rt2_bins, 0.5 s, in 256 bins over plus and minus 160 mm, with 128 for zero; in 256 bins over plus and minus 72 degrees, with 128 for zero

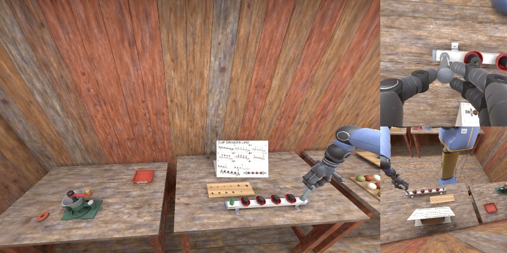R 445 -856 197, -1 0 -100, 18 98 0, 20, tips 0 -22 176, 15 21 178, -15 22 178. Base. Camera 141 -33 882, 85 -20 -49, -23 -97 -1

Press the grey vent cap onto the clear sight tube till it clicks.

0 128 128 133 128 128 128 230 128 128 128 128 128 128 128 127 128 128 128 128
